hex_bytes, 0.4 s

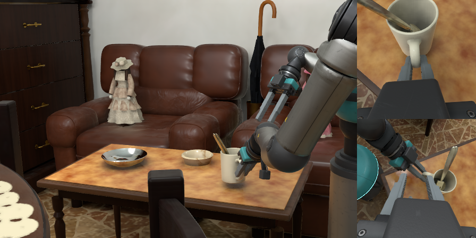R 252 326 1410, -52 75 -42, -63 0 78, 36. L 179 491 1400, -21 69 69, 95 -1 30, 14. Camera 1007, -1 22 98, 100 3 0

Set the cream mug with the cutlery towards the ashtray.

7FF8017FF8008008008C577C8048B781D7F77FDFB6
